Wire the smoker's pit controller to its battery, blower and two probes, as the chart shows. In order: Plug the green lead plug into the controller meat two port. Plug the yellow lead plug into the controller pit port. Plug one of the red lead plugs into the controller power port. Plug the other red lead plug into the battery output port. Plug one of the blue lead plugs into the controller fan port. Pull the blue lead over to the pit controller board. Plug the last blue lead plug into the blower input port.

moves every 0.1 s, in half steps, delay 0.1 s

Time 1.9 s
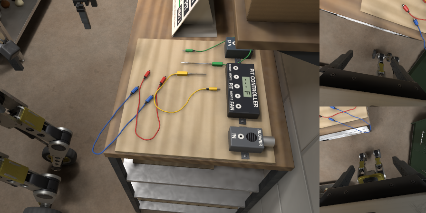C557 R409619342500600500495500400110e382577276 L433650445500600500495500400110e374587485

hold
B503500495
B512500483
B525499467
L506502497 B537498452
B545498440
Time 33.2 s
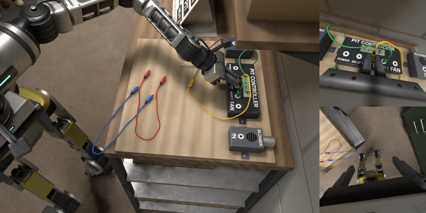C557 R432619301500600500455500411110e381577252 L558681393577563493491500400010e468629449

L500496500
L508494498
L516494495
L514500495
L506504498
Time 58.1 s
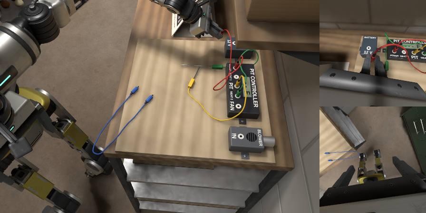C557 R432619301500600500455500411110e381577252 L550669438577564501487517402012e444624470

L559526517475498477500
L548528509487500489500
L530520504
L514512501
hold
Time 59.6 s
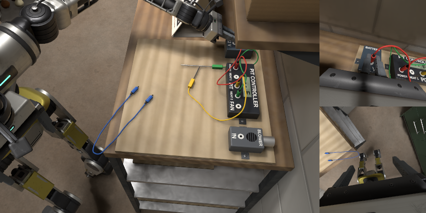C557 R432619301500600500455500411110e381577252 L565678442587548492491500400012e452627465

L500512500
hold
hold
L500516500
L498522500
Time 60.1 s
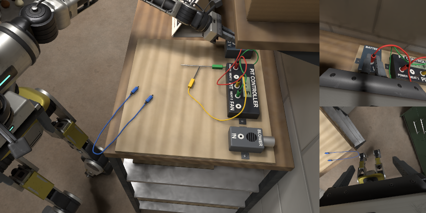C557 R432619301500600500455500411110e381577252 L565678442587548492491500400012e452627465

L498528500
L498532500
L500532500
hold
L500514500
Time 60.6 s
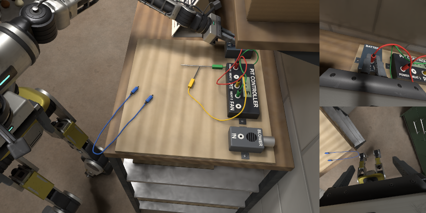C557 R432619301500600500455500411110e381577252 L565680442588546492491500400012e452628465

L500504500
L500500500
L500496500
L500494500
hold
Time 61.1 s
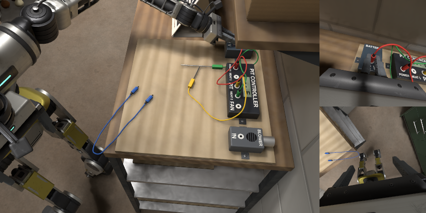C557 R433619301500600500455500411110e381577252 L565680442587548492491500400012e452628465

hold
L500498500500500500500
hold
hold
hold
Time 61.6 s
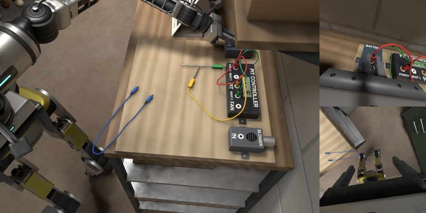C557 R433619301500600500455500411110e381577252 L565680442587549492491500400012e452628465

L500500500
hold
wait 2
L500500500500500500514
hold
hold
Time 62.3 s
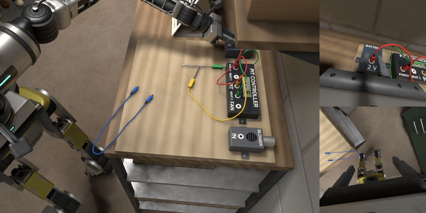C557 R432619301500600500455500411110e381577252 L565680442587549492491500400026e452628465

L484492499
L460478494500500498500
L435470485510504501500
L417472470524508505508
L414476459540514510500
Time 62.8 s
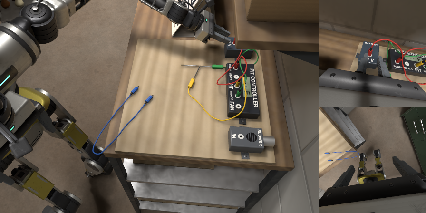C557 R432619301500600500455500411110e381577252 L555675440587550493489505401026e446626469

L418482454553520515500
L424486452559524519500
L428490452559526521500
L427494450557528521500
L423496446557532523500
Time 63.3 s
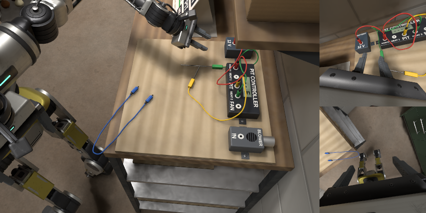C557 R432619301500600500455500411110e381577252 L534671428578562504467547418034e438623473

L423496442557534527500
L423498440555534529500
L423500438553536529500
L423502438552536531500
L427506440550538533500
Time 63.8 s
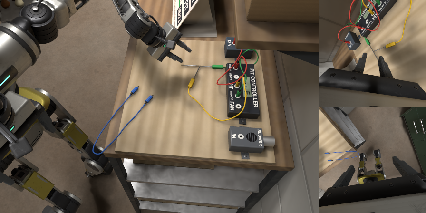C557 R432619301500600500455500411110e381577252 L513670412565575516434565463034e446624470

L429508440548540535500e571510448
L433510442546540536500e571504442
L437510447542542538500
L439514449540544542500
L442518451540544544500e558498429
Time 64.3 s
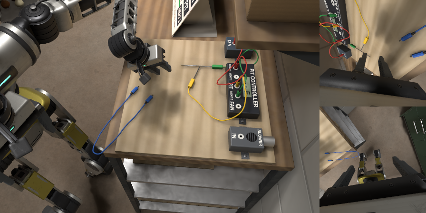C557 R432619301500600500455500411110e381577252 L495672397547584528412544517034e463627455

L450522455536544542500e550482431
Re500498500 L458524462530542540500e539468436
Re498500500 L466528470522532531500e529468447
L475532479515520521500e520480457
L485528487507512512500e511488475
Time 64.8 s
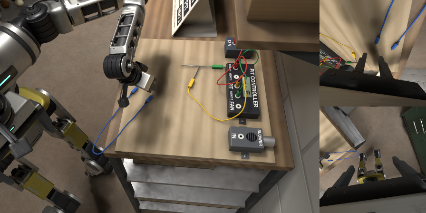C557 R432619301500600500455500411110e381577252 L483678387530587539417504555034e475622438

L492518494e505492488
L498510498e500492496
Le500496502
hold
hold
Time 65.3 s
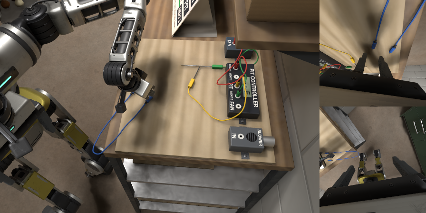C557 R432619301500600500455500411110e381578253 L482682386528587540419500558034e476620434

hold
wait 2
L502498498
hold
hold
L500502500500500500492
